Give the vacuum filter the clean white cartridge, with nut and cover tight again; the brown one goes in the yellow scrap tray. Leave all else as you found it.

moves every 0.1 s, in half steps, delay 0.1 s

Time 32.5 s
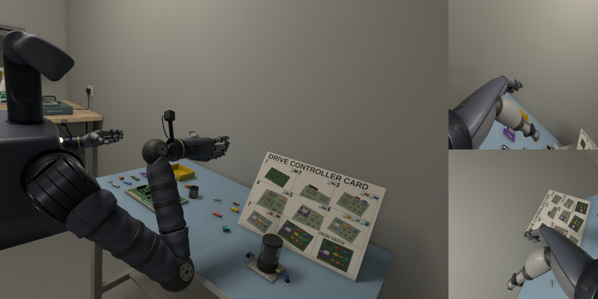C517 R495559474515497599599502485096t515488623i521606624m504606625r487607622l472604602e487630396 L385599561599493484486518403096t515512623i521394624m504394625r487393622l472396602e332652478

hold
R500498500 L500496500
R500490500e500488500 L500488500e500488500
R500478500e500476500 L500478500e500476498
R500466500e499466498 L500468500e500464498
R500458498e500458500 L500458498e500458500
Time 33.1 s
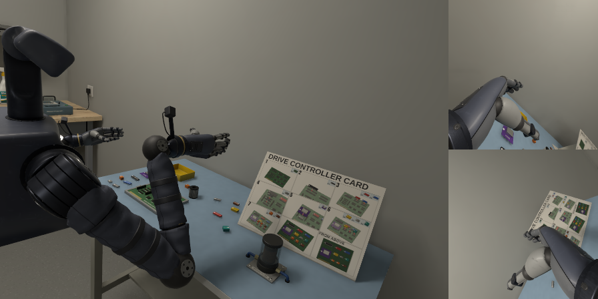C517 R495555474515497599599502485096t515488623i521606624m504606625r487607622l472604602e487625397 L385594561599493484486518403096t515512623i521394624m504394625r487393622l472396602e332648478

R500448498e502452507 L500448500e499456504
R498446500e503450511 L500446500e497456505
R500452502e502454507 L500452500e497456503
R500458500e500458500 L500458500e500458500
R500458498e500458498 L500458500e500458500
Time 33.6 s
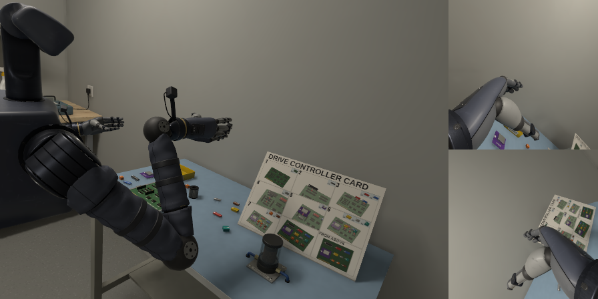C517 R495542474515497599599503485096t515488623i521606624m504606625r487607622l472604602e487613398 L385581561599493484486518403096t515512623i521394624m504394625r487393622l472396602e331636479

R500456498e500458500 L500456500e500458500
R500458500e498458500 L500458500e500458498
R500460502e499458498 L500460500e502458499
R498458500e500458500 L498458500e500458498
R500456498e500456502 L499456498e500458500
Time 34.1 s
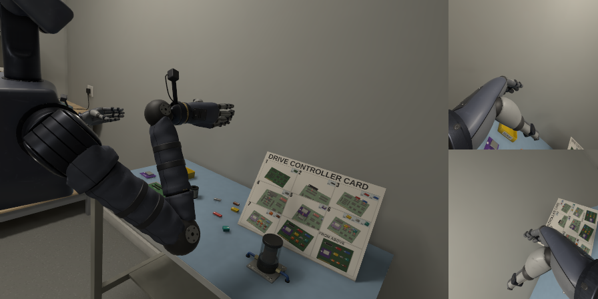C517 R495531474515497599599502485096t515488623i521606624m504606625r487607622l472604602e487601398 L385570561599493484486518403096t515512623i521394624m504394625r487393622l472396602e331625479

R500456500e500458500 L500456498e500458500
R500458500e500458498 L500458500e500458500
R500460500e499460498 L500460500e500458500
R500460500e499460498 L500460500e500458500
R500458500e500458500 L500458500e500458500
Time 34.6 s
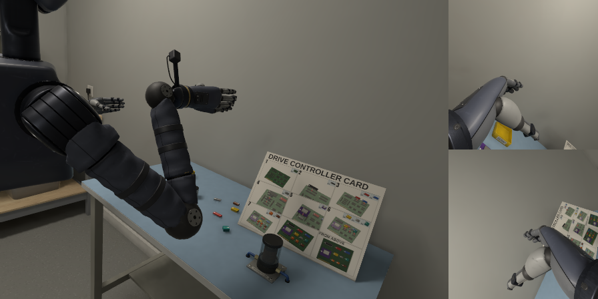C517 R495520474515497599599502485096t515488623i521606624m504606625r487607622l472604602e487590398 L385559561599493484486518403096t515512623i521394624m504394625r487393622l472396602e331613479

R500458500e500458500 L500458500e500458500
R500460500e499460498 L500460500e500458498
R500466500e496464493 L500466500e503458495
R498474500e497472489 L500474500e504466493
R499486498e498484493 L500486498e503480497
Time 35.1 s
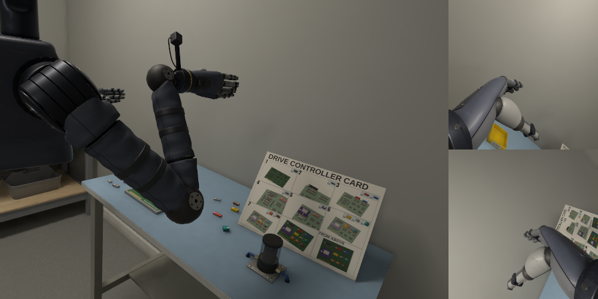C517 R495510474515497599599502485096t515488623i521606624m504606625r487607622l472604602e487580397 L385549561599493484486518403096t515512623i521394624m504394625r487393622l472396602e332603478

hold
hold
hold
hold
R500498500
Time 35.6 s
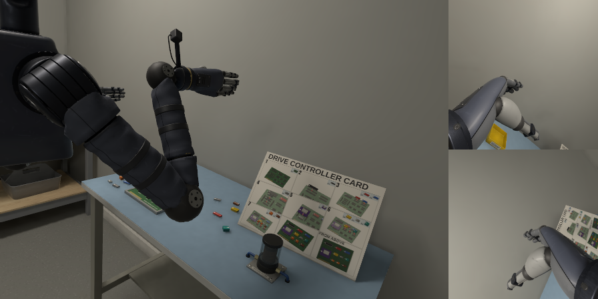C517 R495510474515497599599502485096t515488623i521606624m504606625r487607622l472604602e486580396 L385549561599493484486518403096t515512623i521394624m504394625r487393622l472396602e332602478

B500500498
B500500491
B500500481
B500500470
R503500497 L502498499 B500500461
L504498499 B500500452
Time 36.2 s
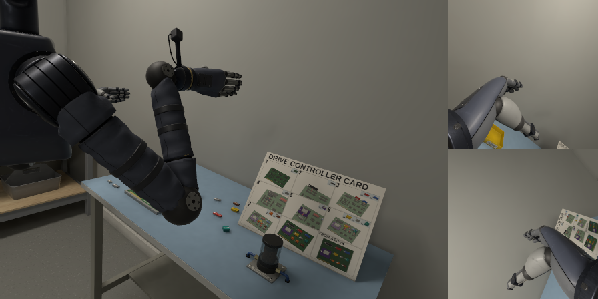C517 R498510466521497598598502479096t515488623i521606624m504606625r487607622l472604602e485580388 L394549560597493478479518404096t515512623i521394624m504394625r487393622l472396602e338602481

R501500496 B500500445
B500500438
B500500431
R500500498 B500500425
B500500422
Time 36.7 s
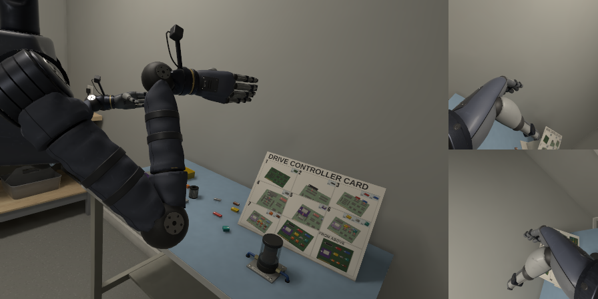C517 R508510437542497591591502458096t515488623i521606624m504606625r487607622l472604602e477580362 L428549552590493457458518411096t515512623i521394624m504394625r487393622l472396602e356602488

B500500419
L500500498 B500500418
B500500417
B500500418
B500500420
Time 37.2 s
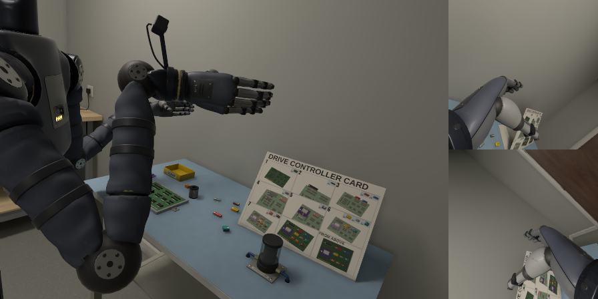C517 R511510397567497574574502433096t515488623i521606624m504606625r487607622l472604602e459580334 L469549530573493432434518427096t515512623i521394624m504394625r487393622l472396602e381602491

B500500424
B500500429
B500500434
B500500441
B500500449
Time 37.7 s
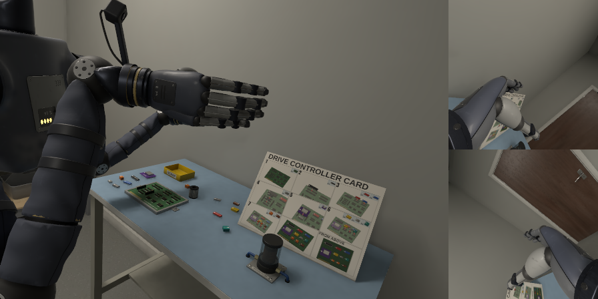C517 R504510361584497554554503416096t515488623i521606624m504606625r487607622l472604602e438580316 L498549501553493415417518447096t515512623i521394624m504394625r487393622l472396602e402602487

B500500458
L499500504 B500500467
R501498502 B500500476
R501498504 B500500486
R501500504 L497500503
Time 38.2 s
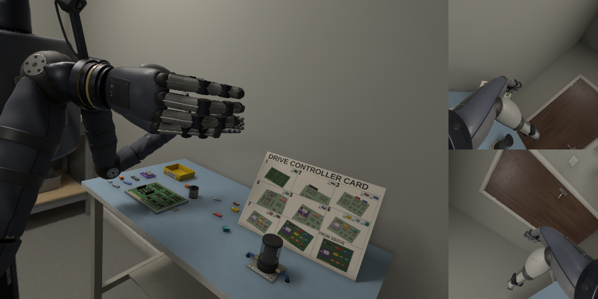C517 R497509345591497542542503409096t515488623i521606624m504606625r487607622l472604602e427580310 L509549485541493409411518458096t515512623i521394624m504394625r487393622l472396602e411602483

hold
hold
hold
hold
L512508485512508495500t500498501i500502501m500502500r500503500l500502501
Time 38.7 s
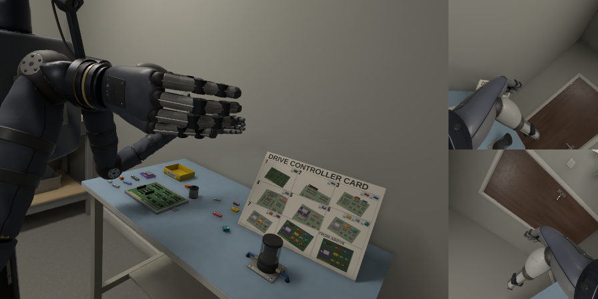C517 R496510345591497542542502409096t515488623i521606624m504606625r487607622l472604602e427580310 L509549485541493409411518459096t515512623i521394624m504394625r487393622l472396602e410602484

L524518469525518490500t500495501r500505500l500503502
L542530449541530486500t500479504i500510503m500506501
L554542433553538480500t500494501i500503501m500501500
L564546421560542476500t500502500m500503500
L565548416564544475500
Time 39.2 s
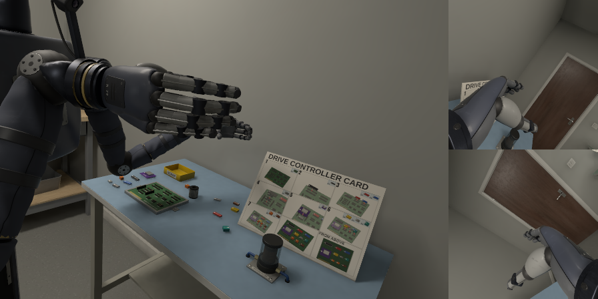C517 R496510346591497542542502409096t515488623i521606624m504606625r487607622l472604602e427580310 L517557473519520404408538490086t515499626i521401626m504398626r487398622l472399604e425597491

L564548413566546476500
L562548411567546474500
L562548411567544474500
L561550408567544474500
L561550406567544474500
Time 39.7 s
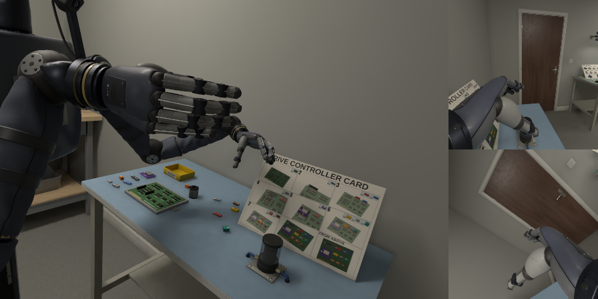C517 R496510346591497542542502409096t515488623i521606624m504606625r487607622l472604602e427580310 L533572450493571430428545553094t515507624i521399626m504399625r487398622l472399604e452582494

L559550406567544474500
L557554405564544475500
L554560409562542475500
L547570421554536477500
L535576437542528482500
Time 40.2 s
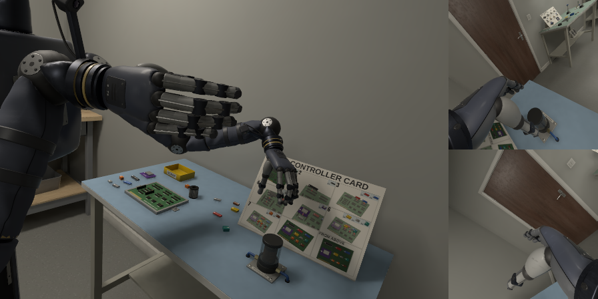C517 R497510345591497542542503409096t515488623i521606624m504606625r487607622l472604602e427580310 L548589428494598484466514593094t515507624i521399626m504399625r487398622l472399604e474566478

L520566462525518490500
L508546484512508495500
L503526497
L498512500
hold
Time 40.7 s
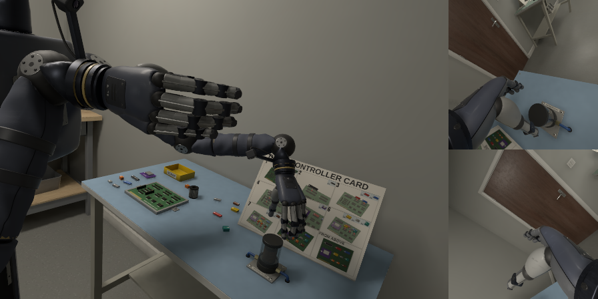C517 R497510345591497542542502409096t515488623i521606624m504606625r487607622l472604602e427580310 L552602423499600500478500597094t515507624i521399626m504399625r487398622l472399604e476564471

L500500498
hold
hold
hold
L495524511t500497500i500501500m500504500r500504500l500503502
